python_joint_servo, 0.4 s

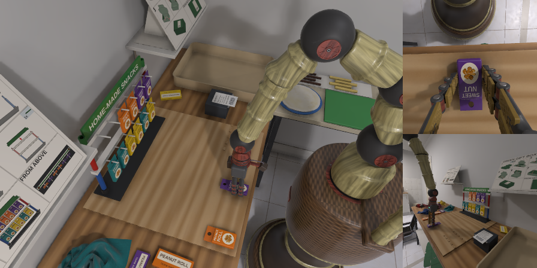R joints -5 12 44 110 2 18 4, 400 33 825, -9 0 -100, 2 100 0, 46. Torso joints 256. Base. Camera 401 652 1832, 16 -63 -76, -96 -28 2
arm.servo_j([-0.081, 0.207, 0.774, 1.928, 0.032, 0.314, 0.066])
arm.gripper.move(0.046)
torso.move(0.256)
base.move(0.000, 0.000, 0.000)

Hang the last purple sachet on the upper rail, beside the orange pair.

arm.servo_j([-0.096, 0.109, 0.757, 1.947, -0.014, 0.193, 0.113])
arm.gripper.move(0.044)
